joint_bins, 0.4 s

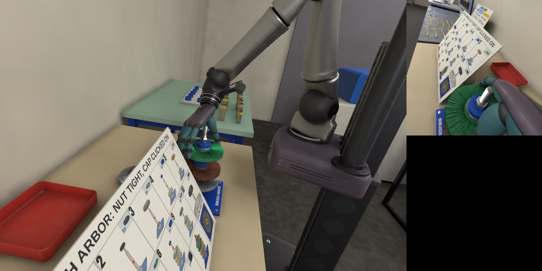R joints -59 25 -40 124 77 58 -102, 311 267 164, -32 10 -94, 27 96 1, 96, tips 15 -13 121, 21 117 116, 4 118 118, -13 114 118, -29 110 97. Torso joints 653. Base. Camera 61 796 478, 40 -82 -41, -87 -48 11

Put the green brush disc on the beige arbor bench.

110 92 114 116 86 131 179 255 128 128 128 128 128 128 128 128 128 128 128 128 128 128 128 128 128 128 128
